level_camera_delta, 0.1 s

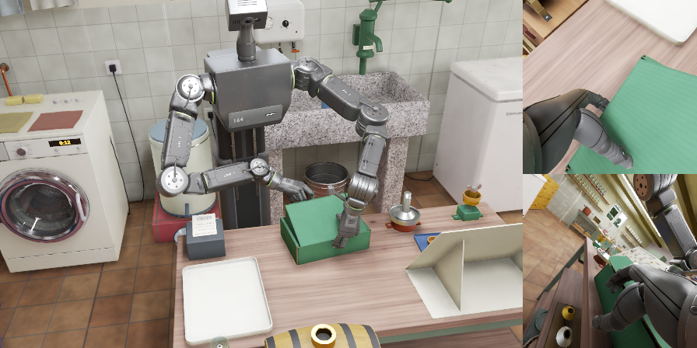R 110 937 1335, 40 91 -11, 88 -41 -23, 49, tips 13 8 105, 20 70 106, 6 67 105, -8 34 56, -18 33 50. L 201 916 1151, -17 72 67, 12 -66 74, 81, tips 12 7 104, 20 -89 104, 5 -87 105, -8 -34 56, -17 -33 50. Base. Camera 1004, -2 52 85, 100 4 0

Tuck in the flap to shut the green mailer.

R510495474498513491503t501500500i500500500m497506501r500500500l500500500 L500499500509501503485t500500500i501513503m500503500r500500500l500500500 B500500500
